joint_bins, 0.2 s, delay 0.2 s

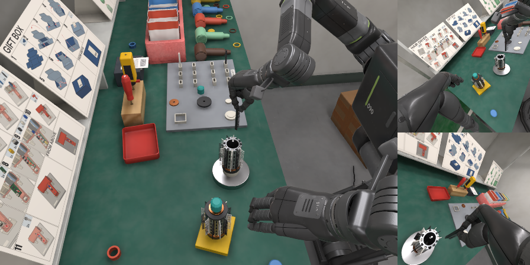R joints 129 7 -108 91 -88 101 -61, 467 -30 251, 6 -7 -100, 71 -70 9, 0, tips 15 39 124, 17 51 125, 7 45 63, -10 43 56, -22 42 50. L joints 94 64 -46 88 102 -100 3, 436 352 333, -9 -15 -98, -86 50 0, 96, tips 15 12 123, 21 -106 124, 4 -106 125, -13 -107 122, -28 -104 102. Torso joints 322. Base. Camera 594 593 840, -1 -67 -74, -100 6 -3

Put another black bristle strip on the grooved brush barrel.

127 125 128 125 129 129 129 1 128 128 128 128 128 128 128 128 128 128 128 128 128 128 128 128 128 128 128 128 128 128 255 128 128 128 128 128 128 128 128 128 128 128 128 128 128 128 128 128 128 128
